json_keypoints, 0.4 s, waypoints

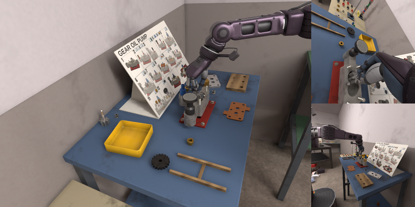R 552 -290 124, 1 -16 -99, 64 76 -11, 1, tips 13 32 104, 20 43 105, 5 48 105, -8 36 47, -19 35 43. Base. Camera 373 333 518, 41 -71 -57, -90 -43 -10
{"arm": {"points": [550.0, -271.4, 242.2, 544.8, -298.5, 124.9, 558.5, -282.4, 122.5], "thumb": [13.3, 31.5, 104.2], "index": [19.8, 43.2, 105.5], "middle": [5.4, 47.5, 105.2], "ring": [-8.2, 36.4, 47.4], "little": [-18.6, 35.2, 43.2]}, "base": [0.0, 0.0, 0.000]}

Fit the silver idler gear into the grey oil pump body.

{"arm": {"points": [550.1, -276.2, 239.1, 545.7, -295.7, 120.4, 558.6, -280.5, 119.1], "thumb": [12.2, 39.3, 101.4], "index": [19.5, 42.5, 105.3], "middle": [4.9, 40.7, 101.7], "ring": [-8.2, 36.5, 47.3], "little": [-18.4, 35.2, 43.3]}, "base": [-0.1, -0.1, 0.000]}
